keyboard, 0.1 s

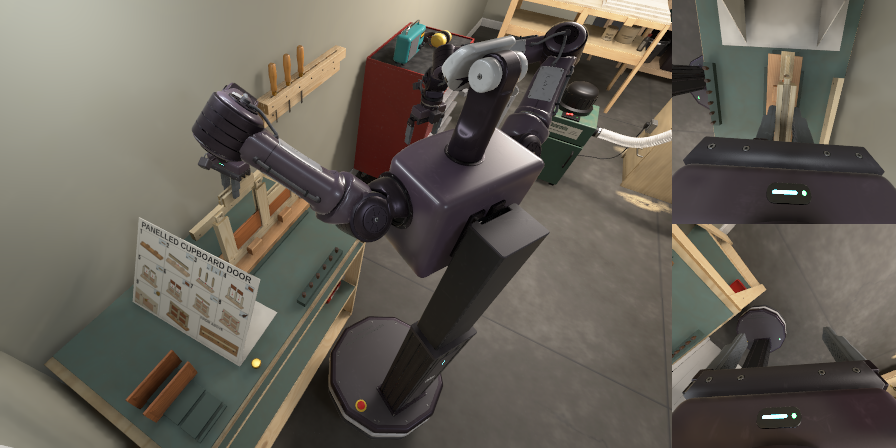R 339 720 1030, 0 100 0, 87 0 50, 110. L -268 725 722, -7 99 -12, -87 0 50, 21. Base. Camera 1050, 4 76 64, 100 -5 0

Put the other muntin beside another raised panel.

L> f9 s1 x21
